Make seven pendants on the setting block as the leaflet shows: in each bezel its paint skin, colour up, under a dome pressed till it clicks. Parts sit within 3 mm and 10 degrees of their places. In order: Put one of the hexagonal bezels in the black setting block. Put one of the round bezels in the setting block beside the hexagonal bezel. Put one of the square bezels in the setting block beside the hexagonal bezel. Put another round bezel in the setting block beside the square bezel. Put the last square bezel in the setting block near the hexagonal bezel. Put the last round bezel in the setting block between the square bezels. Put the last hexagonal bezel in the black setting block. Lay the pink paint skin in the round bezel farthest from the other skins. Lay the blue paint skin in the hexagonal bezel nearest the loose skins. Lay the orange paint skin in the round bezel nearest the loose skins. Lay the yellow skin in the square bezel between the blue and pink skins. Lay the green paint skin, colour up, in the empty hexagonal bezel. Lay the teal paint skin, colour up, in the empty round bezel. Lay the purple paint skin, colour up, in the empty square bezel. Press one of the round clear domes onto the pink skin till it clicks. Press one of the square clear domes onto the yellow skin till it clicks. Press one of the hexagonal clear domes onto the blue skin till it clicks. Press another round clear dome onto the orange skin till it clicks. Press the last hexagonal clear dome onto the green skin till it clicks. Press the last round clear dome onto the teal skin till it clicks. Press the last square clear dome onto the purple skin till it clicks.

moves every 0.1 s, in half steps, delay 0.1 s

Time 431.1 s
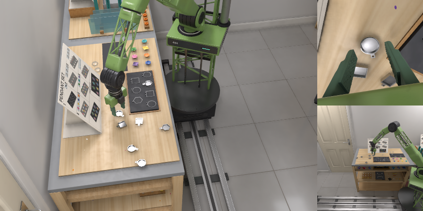C549 R437834534500600500564500577054e480689605

R500522500
R500510500
R500504500
hold
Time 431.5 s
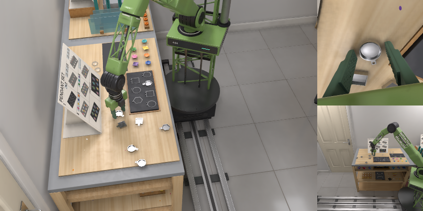C549 R437838534500600500564500577054e478692603

R500500500500498500482
hold
hold
hold
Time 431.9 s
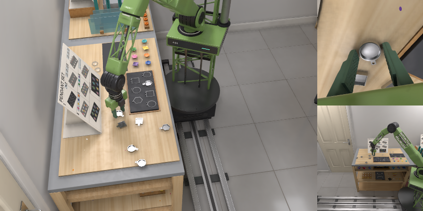C549 R437838534500600500563500578040e478692603

hold
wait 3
R500488500
R501472501500504500500
R506452513500514500500
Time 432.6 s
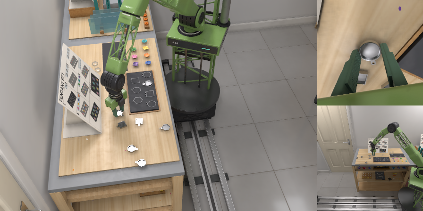C549 R437836534500600500563500577038e478691603

R513444529500528500500
R524452554500552500500
R535468574500572500500
R540482585500580500500
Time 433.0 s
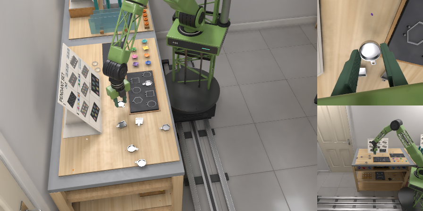C549 R441826542500600500584500554038e483682611

R542494588501582499500
R542500588501582499500
R542500588500582500500
R541498590500580500500
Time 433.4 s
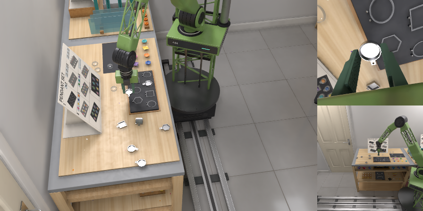C549 R451824562500600500600500494038e488672622

R541500590501580499500
R542500588501582499500
R542502588501582499500
R541506590501582499500
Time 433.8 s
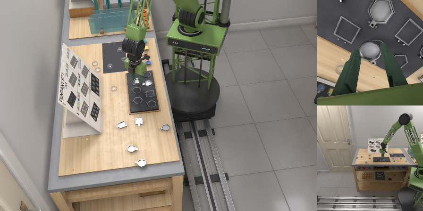C549 R462824581500600500577500437038e493664632

R540512585501582499500
R538518581501580499500
R530518562500564500500
R521514543500542500500
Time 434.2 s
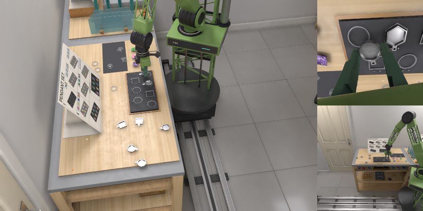C549 R471828600500600500527500404038e496659639

R510508523501522499500
hold
hold
R501516499
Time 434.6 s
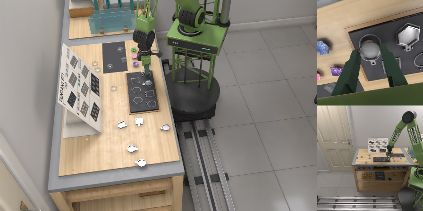C549 R473829604500600500512500401038e496659640

R501530501
R500530500
R500516500500500500506
R500508500
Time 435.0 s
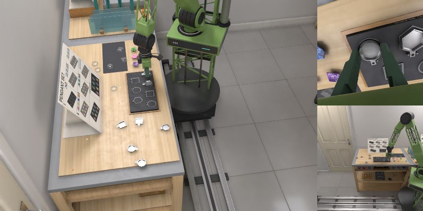C549 R473834604500600500513500401038e493661636

hold
R500500500
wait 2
R500486500
R499472496500498500508
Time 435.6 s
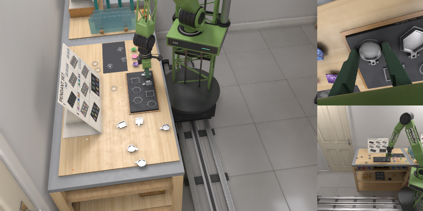C549 R473835604501600500513500401044e493662635

R498458477500492500500
R497454452500482500500
R495466423500466500500
R494484401500454500500
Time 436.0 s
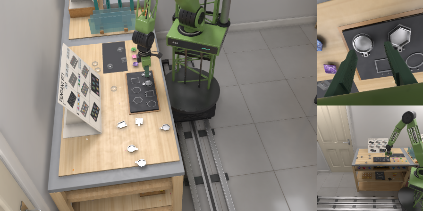C549 R472826598500600500520500402052e498658639

R493498388500448500500
R493498388499446501500
R491500386499446501500
R491502386500446500500
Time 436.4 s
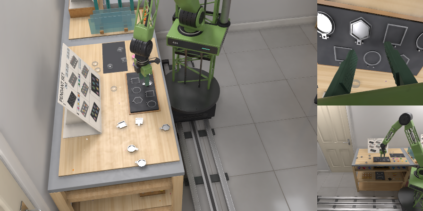C549 R470824575500600500555500417052e499663629

R493502388499446499500
R493502388499448499500
R493504388499448501500
R493510388499446501500
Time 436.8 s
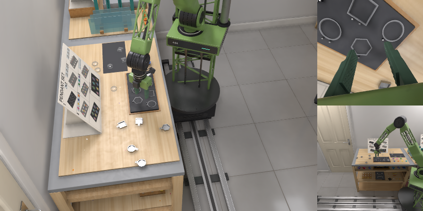C549 R467824550501600501584500446052e498672616

R494518392499446499500
R494528401499450499500
R494528427499462501500
R495518456499476501500
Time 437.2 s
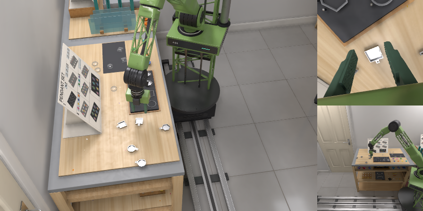C549 R465828526501600501599499485052e497684602

R498506480
R500504494497498500500
hold
R500500500500500500500
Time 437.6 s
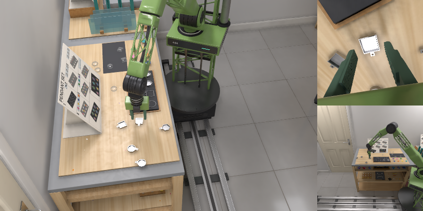C549 R464831520500600500600500496052e496688598

hold
hold
R499518501
R499536501
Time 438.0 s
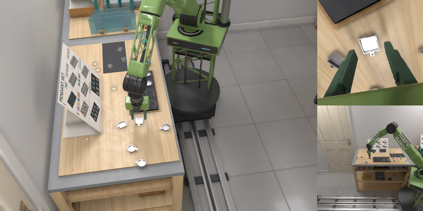C549 R464831520500600500600500496052e496688597

R499536501500498500500
R500524503
hold
R500506500
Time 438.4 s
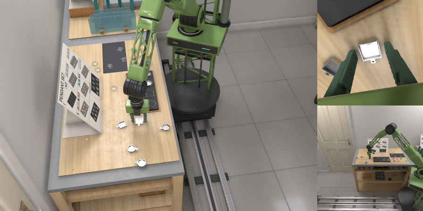C549 R464837520500600500600500497052e495692595

R500500500
R500500500500500500481
R500500500
hold
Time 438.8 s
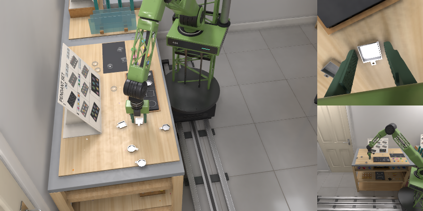C549 R464838520500600500600500497047e495692594

hold
hold
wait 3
R500488500
R500472500500502500500
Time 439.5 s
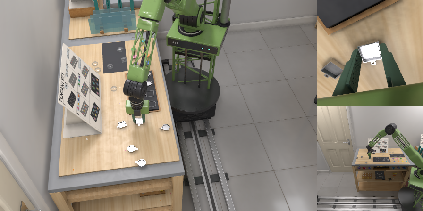C549 R464838520500600500600500497035e495692594

R504454510500512500500
R507446526500526500500
R514450552500548500500
R519464575500568500500
